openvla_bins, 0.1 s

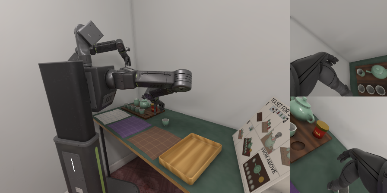R 102 119 1028, 6 96 27, 68 -23 69, 66, tips 12 0 104, 20 78 106, 6 79 106, -8 34 56, -18 33 50. L -158 -285 1224, 6 96 27, -30 27 -91, 81, tips 13 10 103, 18 -89 104, 3 -90 105, -11 -90 102, -24 -88 86. Base. Camera 483, -6 -96 -27

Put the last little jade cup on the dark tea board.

136 132 119 128 130 128 209 128 128 128 128 128 128 128 128 128 128 128 128 128 128 128 128 128 128 128 128 128 255 128 128 128 128 128 128 128 128 128 128 128 128 128 128 128 128 128 128
